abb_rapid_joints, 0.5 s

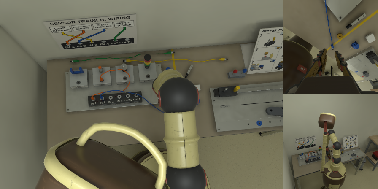R joints -22 13 50 100 -30 36 -21, 386 59 135, -14 -38 -92, 94 -33 -1, 32. Torso joints 386. Camera 77 146 1485, 25 8 -96, 30 -95 0
MoveAbsJ [-22.3,13.3,50.5,100.4,-29.9,36.2,-21.0], vmax, fine, tool0;
g_MoveTo 31.6;
Set_torso [386.3];

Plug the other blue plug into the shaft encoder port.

MoveAbsJ [-22.8,27.5,52.1,90.5,-38.5,44.3,-20.7], vmax, fine, tool0;
